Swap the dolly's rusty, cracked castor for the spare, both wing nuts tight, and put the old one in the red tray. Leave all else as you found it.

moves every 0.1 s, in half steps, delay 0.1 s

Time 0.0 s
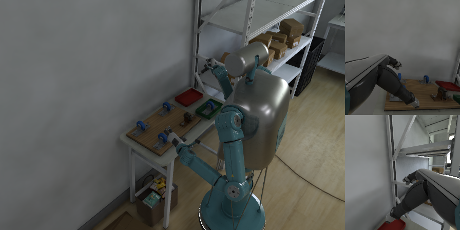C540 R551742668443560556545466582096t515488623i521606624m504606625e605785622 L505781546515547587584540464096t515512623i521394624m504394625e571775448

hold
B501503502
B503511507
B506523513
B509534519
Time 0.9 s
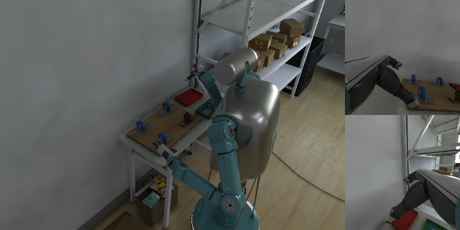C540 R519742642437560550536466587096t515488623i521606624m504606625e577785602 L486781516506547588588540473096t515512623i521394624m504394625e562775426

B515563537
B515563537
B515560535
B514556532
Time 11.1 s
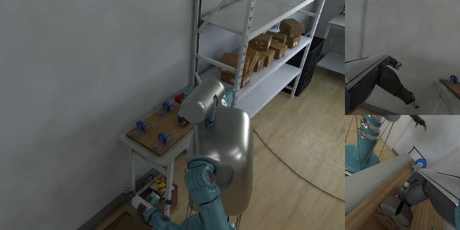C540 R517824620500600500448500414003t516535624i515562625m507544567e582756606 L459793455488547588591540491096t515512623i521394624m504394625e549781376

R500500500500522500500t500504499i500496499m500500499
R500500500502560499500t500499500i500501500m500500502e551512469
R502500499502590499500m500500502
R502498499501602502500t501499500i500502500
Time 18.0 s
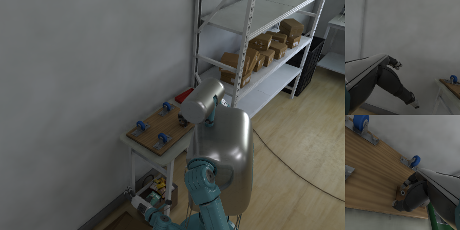C540 R517822616501600500450500586023t515520624i515573625m506544573e594787566 L459793455488547588591540491096t515512623i521394624m504394625e549781376

R509504516t500506499i500494499m500500497
R504504511t499498501i499502501m500500503
R499504507t499500501i499504501
R497504506t500500501i500499500m500500503
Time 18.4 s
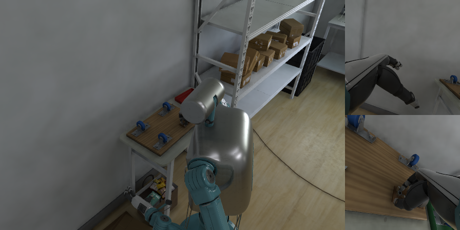C540 R517822619501600500450500586018t515524624i515570625m506543572e595787567 L459793455488547588591540491096t515512623i521394624m504394625e549781376

R498504504t501506499i501493499m500500498
R498502504t500504500i500496500m499500500
R498502504t500504500i500497500m500500501
Ri499498501
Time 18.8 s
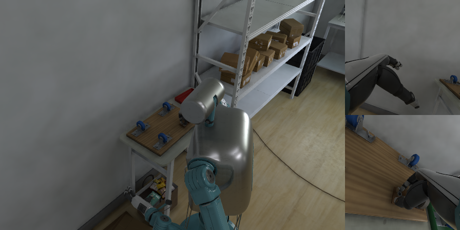C540 R517823620500600500450500586011t515529624i516567625m506543573e594787568 L459793455488547588591540491096t515512623i521394624m504394625e549781376

R500504500t500502500i500497500
Rt500499500i500499500
Rt500504499i500496499m500500499
Rt500501500i500499500m499500500
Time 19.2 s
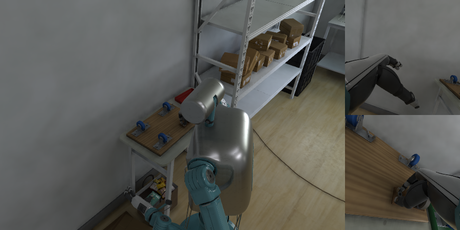C540 R517824620500600500450500586007t515531624i515563625m507543574e594787567 L459793455488547588591540491096t515512623i521394624m504394625e549781376

Rt500501500i500498500
Rt500505499i501495499m500500498
Rt500499500i500499500m500500501
Rt500503499i500497499m500500499
Rt501507498i501494498m500500497
Rt501509498i501492498
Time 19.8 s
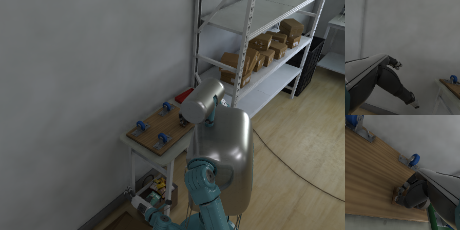C540 R517824620501600500450500586003t516533623i516560624m506543572e594787567 L459793455488547588591540491096t515512623i521394624m504394625e549781376

Rm500500497
Rt500507498m500500497
R500500500500496500500t500508498i501493498m500500497
R500500500500466500500i501492498m500500497
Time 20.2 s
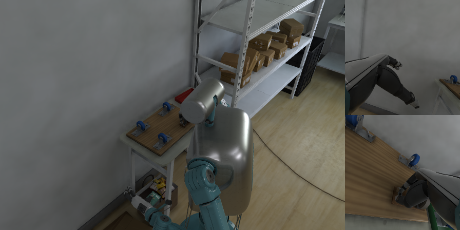C540 R517824620500600500450500586003t515534623i516559625m506544569e594787567 L459793455488547588591540491096t515512623i521394624m504394625e549781376

R500500500500434500500m500500497
R500500500500418500500
R500500500498414501500m500500497
R500500500498414501500
